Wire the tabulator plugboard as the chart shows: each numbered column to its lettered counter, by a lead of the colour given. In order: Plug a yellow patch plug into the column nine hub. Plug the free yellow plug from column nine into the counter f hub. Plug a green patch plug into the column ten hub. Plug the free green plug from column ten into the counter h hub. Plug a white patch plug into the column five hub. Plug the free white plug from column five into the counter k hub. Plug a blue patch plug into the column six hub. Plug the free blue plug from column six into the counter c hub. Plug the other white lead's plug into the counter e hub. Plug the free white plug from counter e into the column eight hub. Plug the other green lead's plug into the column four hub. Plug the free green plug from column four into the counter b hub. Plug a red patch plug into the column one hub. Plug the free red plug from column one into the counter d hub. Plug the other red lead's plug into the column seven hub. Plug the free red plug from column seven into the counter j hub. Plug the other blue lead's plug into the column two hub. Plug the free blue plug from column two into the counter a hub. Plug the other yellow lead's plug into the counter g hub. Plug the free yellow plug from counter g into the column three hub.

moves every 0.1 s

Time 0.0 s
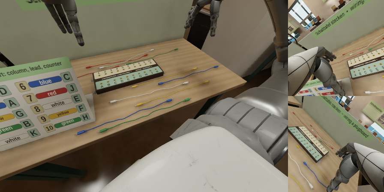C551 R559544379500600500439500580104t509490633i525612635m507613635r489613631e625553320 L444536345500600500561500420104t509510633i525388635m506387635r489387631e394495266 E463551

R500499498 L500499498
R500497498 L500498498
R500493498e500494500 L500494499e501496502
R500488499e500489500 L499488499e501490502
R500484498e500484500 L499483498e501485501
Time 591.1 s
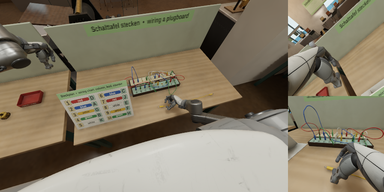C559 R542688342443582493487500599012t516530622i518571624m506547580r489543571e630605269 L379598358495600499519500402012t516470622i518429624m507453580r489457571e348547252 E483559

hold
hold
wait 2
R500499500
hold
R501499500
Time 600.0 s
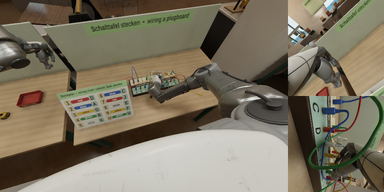C559 R541683396574554540456494590000t518539622i519562624m507548568r489546560e578597334 L380598358495600499519500402012t516470622i518429624m507453580r489457571e349547252 E483559

hold
hold
R501500499
hold
hold
R501499499
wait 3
R501500499
R501502499
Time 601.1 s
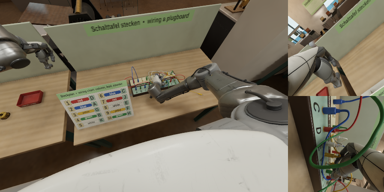C559 R541683396574554540456494590000t518539622i519562624m507548568r489546560e578597333 L380598358495600499519500402012t516470622i518429624m507453580r489457571e348547252 E483559

R501504499
R501504499
R500503499
Rt502507497i501492496
Rt502509497i501491496
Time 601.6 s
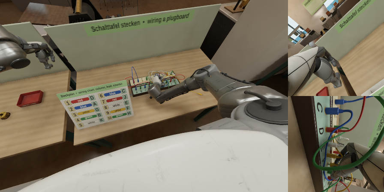C559 R541685397574554540456494590000t518539622i519562624m507548568r489546560e577598333 L380598358495600499519500402012t516470622i518429624m507453580r489457571e349547252 E483559

Rt502510497i502490495
Rt502511496i502489494
Rt503515494i503485492r500500501
R501502499t503520491i504480488
R501503499t503521491
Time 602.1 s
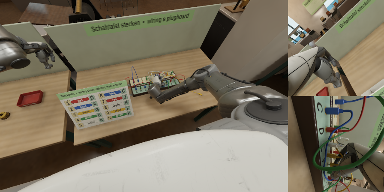C559 R541685397574554540456494590000t518539622i520561623m507548568r489546561e577599333 L380598358495600499519500402012t516470622i518429624m507453580r489457571e349547252 E483559

R501505499t503521491i503480488
R501506500t503521491r500500499
R501507499t503521491i504481489
R501509499
R502510499
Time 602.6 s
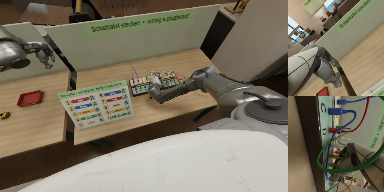C559 R540686397574554540457494590000t518539622i519561623m507548568r489546560e576600333 L380598358495600499519500402012t516470622i518429624m507453580r489457571e349547253 E483559

R502510499t503522491
R502508499
R502506499t502522491i504481489
R502503499t502522491
R502500499t502522491
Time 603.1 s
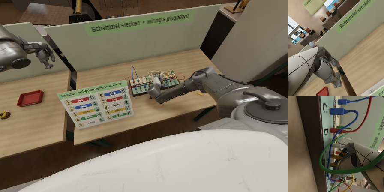C559 R540687397574555539457494590000t518539622i519560623m507548568r489546560e576601333 L380598358495600499519500402012t516470622i518429624m507453580r489457571e349547253 E483559

R502500499t502522490
R502500499t502522490
Rt502522490
Rt502522490
Rt502517493i503485492
Rt500506498i501495498
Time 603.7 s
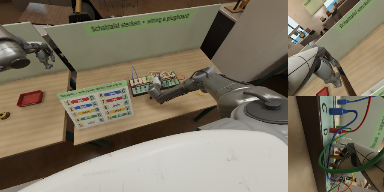C559 R540687397574555539457494590000t518538622i519561623m507548568r489546560e576600332 L380598358495600499519500402012t516470622i518429624m507453580r489457571e349547252 E483559

Rt500499500i499500500
Ri500501500
Rt500499500
Ri500501500
Rt500498500i500502500
Rt499493499i499508499m500499504r500499503
Rt499492500i499508500m500499507r500499506
Rt499496500m500498508r500499506
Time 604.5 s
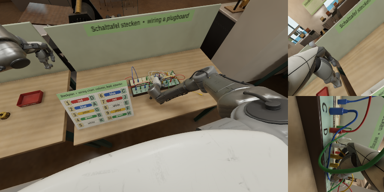C559 R540687397574555539457494590013t516530622i518570623m507547573r489545564e576600332 L380598358495600499519500402012t516470622i518429624m507453580r489457571e349547252 E483559

R501499499m500500507r500499506e496498502
R499490498t500501500m500500505r500499505e499493505
R496479499r500499504e503489506
R494468502e505484509
R492460505e505479512
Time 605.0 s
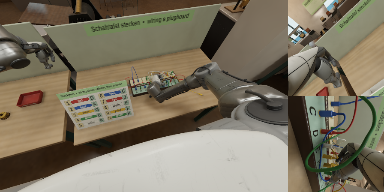C559 R539679397574555540456494590012t516530622i518571624m507547579r489544571e578595335 L380598358495600499519500402012t516470622i518429624m507453580r489457571e348547252 E483559

R492453511i500499500e504474514
R490447517e502470515
R491446522e500469515
R492446525e500471513
R493446527500500500500e500470512
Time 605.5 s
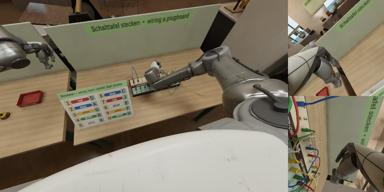C559 R534653406574554540456494590012t516530622i518571624m507547580r489544571e581580342 L380598358495600499519500402012t516470622i518429624m507453580r489457571e349547252 E483559

R493447528500499502500e499468512
R495447528498498504500e505466509
R498445527496495507500e514463505
R504444522494492511500e527459499
R511444513492489516500e540457491
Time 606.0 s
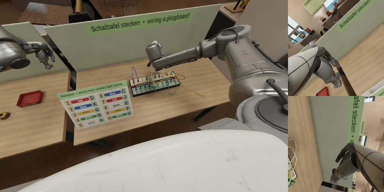C559 R532624421565564541450495587012t516530622i518571624m507547580r489544571e588560345 L380598358495600499519500402012t516470622i518429624m507453580r489457571e349547251 E483559

R522455496488487519500e553458480
R531468478485485520500
R536480463483484520500
R536487455482484519500
R532487453483485517500
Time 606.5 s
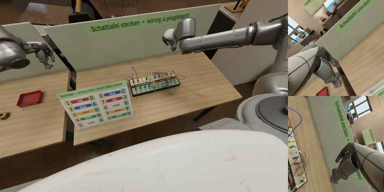C559 R544609409528590533430495572012t516530622i518571624m507547580r489544571e618539327 L380598358495600499519500402012t516470622i518429624m507453580r489457571e348547251 E483559

R528486454483487514500
R522485460485489511500
R517486465487491508500
R515487468489493506500
R514486469490494505500
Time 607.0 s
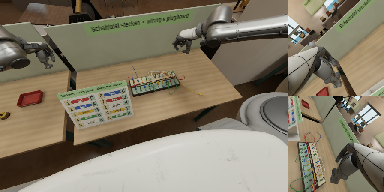C559 R554602388506599515418496557012t516530622i518571624m507547580r489544571e632524308 L380598358495600499519500402012t516470622i518429624m507453580r489457571e348547252 E483559

R513485469490494504500
R513484466490494504500
R514482464489493504500
R514481462488492504500
R514480461487491504500
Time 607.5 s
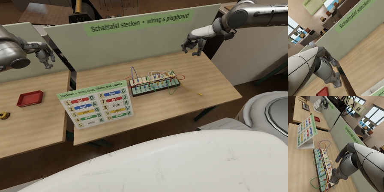C559 R561593370497600498412498547012t516530622i518571624m507547580r489544571e637517294 L379598358495600499519500402012t516470622i518429624m507453580r489457571e348547252 E483559

R513480462486491504500
R511483467488492504500
R509487473492495502500
R506492484495498501500
R503497493497499500500
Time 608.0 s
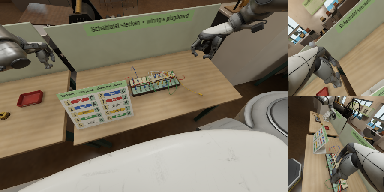C559 R566585355492598483407499538012t516530622i518571624m507547580r489544571e639514285 L379598358495600499519500402012t516470622i518429624m507453580r489457571e348547252 E483559

hold
hold
R500500499
hold
hold
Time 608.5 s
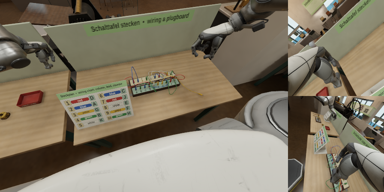C559 R566585355493598482407500537012t516530622i518571624m507547580r489544571e639514285 L380598358495600499519500402012t516470622i518429624m507453580r489457571e348547252 E483559

hold
R499500498
hold
hold
hold
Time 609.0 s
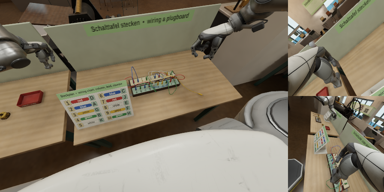C559 R566585355493598482407500537012t516530622i518571624m507547580r489544571e639514286 L379598358495600499519500402012t516470622i518429624m507453580r489457571e348547252 E483559

B501498500
B503493500
R501499499 B507485500
B512476500
B516468500
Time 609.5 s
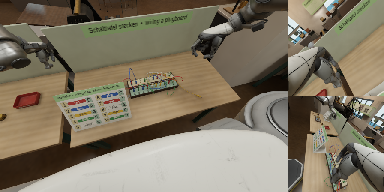C559 R566585355493598482407500537012t516530622i518571624m507547580r489544571e639514286 L380598359496600499519500402012t516470622i518429624m507453580r489457571e348547253 E483559

B519461500
B522455500
B524450500
B526445500
B528441500
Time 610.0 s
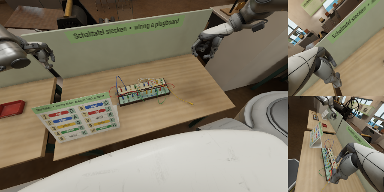C559 R566585355493598482407500537012t516530622i518571624m507547580r489544571e637514284 L380598358495600499519500402012t516470622i518429624m507453580r489457571e346547250 E483559

B530438500
B531436500
B532436500
B531437500
B530438500
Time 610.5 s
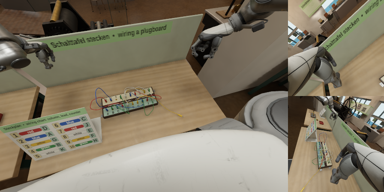C559 R566585354493598481407500537012t516530622i518571624m507547580r489544571e636514283 L379598358495600499519500402012t516470622i518429624m507453580r489457571e345547249 E483559

B528441500
B526445500
B524450500
B522456500
B518463500
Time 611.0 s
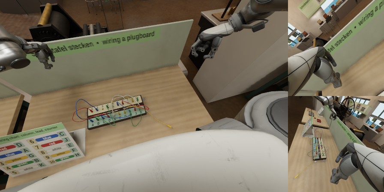C559 R566585354493598481407500537012t516530622i518571624m507547580r489544571e637514283 L379598358495600499519500402012t516470622i518429624m507453580r489457571e345547250 E483559

B515470500
B511477500
B507485500
hold
hold
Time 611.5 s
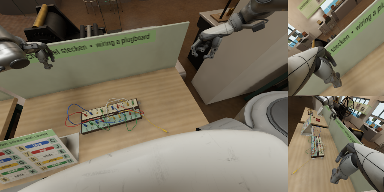C559 R566585354493598481407500537012t516530622i518571624m507547580r489544571e638514285 L379598357495600499519500402012t516470622i518429624m507453580r489457571e347547251 E483559

hold
hold
hold
hold
hold
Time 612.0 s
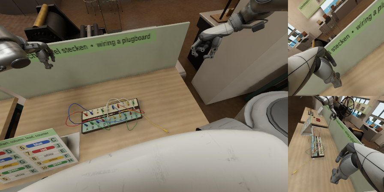C559 R566585355493598481407500537012t516530622i518571624m507547580r489544571e639514285 L379598358495600499519500402012t516470622i518429624m507453580r489457571e348547252 E483559

hold
hold
hold
E502500
E517500
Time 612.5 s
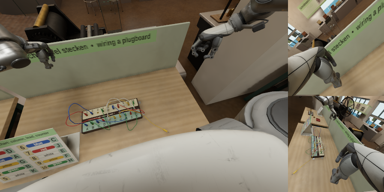C559 R567585354493598482407500538012t516530622i518571624m507547580r489544571e640514285 L380598359495600499519500402012t516470622i518429624m507453580r489457571e348547253 E484559

E545500
E576500
E596500
E596500
E576500
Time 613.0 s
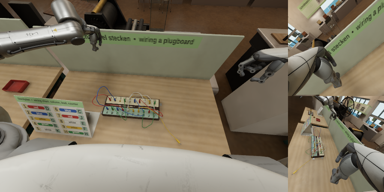C559 R609585317486598486430500571012t516530622i518571624m507547580r489544571e649514225 L440598395495600501478500402012t516470622i518429624m507453580r489457571e369547311 E507559

hold
hold
hold
hold
hold
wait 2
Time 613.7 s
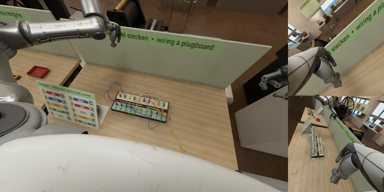C559 R618585305485598488438500579012t516530622i518571624m507547580r489544571e647514208 L458598401495600501468500405012t516470622i518429624m507453580r489457571e378547325 E513559

L510503492499504497500
L522507485498508493500
L532510478497509492500
L540512474496508492500
L547514470496508493500
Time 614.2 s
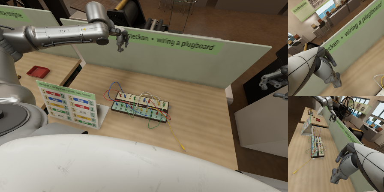C559 R618585305485598488438500579012t516530622i518571624m507547580r489544571e647514209 L472602393506600497457500410012t516470622i518429624m507453580r489457571e380552326 E513559

L548515467497508494500
L548513464497507494500e519520512
L547510461497506494500e519520511
L544508459497506494500e522520511
L542507456497506495500e522521510
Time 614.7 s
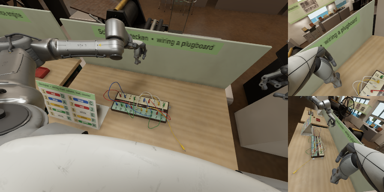C559 R618585305485598488438500579012t516530622i518571624m507547580r489544571e647514208 L498609373515598490446500416012t516470622i518429624m507453580r489457571e390563332 E513559

L542505455497506495500e526520511
L541504454497505496500
L541503453497505496500
L540502453497505496500
L538501452497504496500
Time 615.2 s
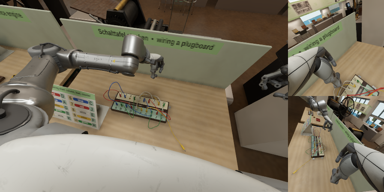C559 R618585305485598488438500579012t516530622i518571624m507547580r489544571e647514208 L521611349521596484438500422012t516470622i518429624m507453580r489457571e405574337 E513559

L538501451497504497500
L537501451497504497500
L537500451498504497500e546519504
L536502450498505497500e546519501
L536505450497505497500e546521497
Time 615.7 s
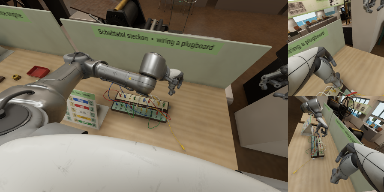C559 R618585305485598488438500579012t516530622i518571624m507547580r489544571e647514209 L541612322524594478432500427012t516470622i518429624m507453580r489457571e428586340 E513559

L535510450497505496500e544524492
L533514450497505496500
L529520451496505496500
L526527453496505496500
L521536457496506496500
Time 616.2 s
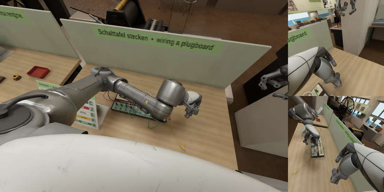C559 R618585305485598488438500579012t516530622i518571624m507547580r489544571e647514209 L559622296527591469426500433012t516470622i518429624m507453580r489457571e448602332 E513559

L515544462495506496500e505532474
L506551470495506496500e491531474
L498557477496505496500e481530473
L492560484496505496500e475527474
L489561488496505496500e474523475
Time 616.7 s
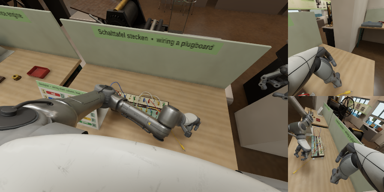C559 R618585305485598488438500579012t516530622i518571624m507547580r489544571e647514209 L563649281529587459419500441012t516470622i518429624m507453580r489457571e445617318 E513559

L488562490496505497500e476521475
L488562490496504497500e481518475
L490558491496504497500
L492552491497503497500
L495542492
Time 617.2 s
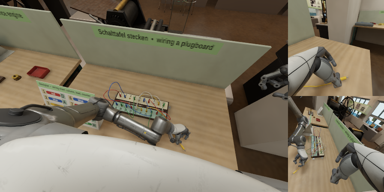C559 R618585305485598488438500579012t516530622i518571624m507547580r489544571e647514209 L559680275529582451414500448012t516470622i518429624m507453580r489457571e436627305 E513559

L497533493
L498518496500500500500
L498506499
hold
hold
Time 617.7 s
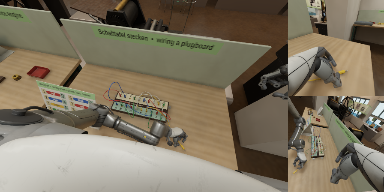C559 R618585305485598488438500579012t516530622i518571624m507547580r489544571e647514209 L558689273529582451414500449012t516470622i518429624m507453580r489457571e436631299 E513559

hold
hold
hold
L498499500
hold
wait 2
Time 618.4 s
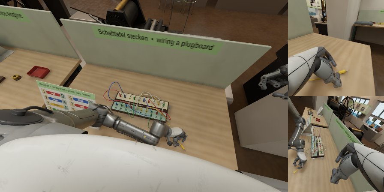C559 R618585305485598488438500579012t516530622i518571624m507547580r489544571e647514209 L558689273529582451414500449012t516470622i518429624m507453580r489457571e436630299 E513559

L504505495
L508510491
L509513491
L507514493
L505515494
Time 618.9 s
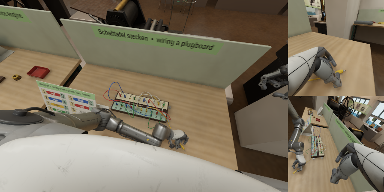C559 R618585305485598488438500579012t516530622i518571624m507547580r489544571e647514209 L562694270529582451414500449012t516470622i518429624m507453580r489457571e440633295 E513559

L503515495e509504494
L501512497e507502497
L500508499e504501497
Le503501498
hold
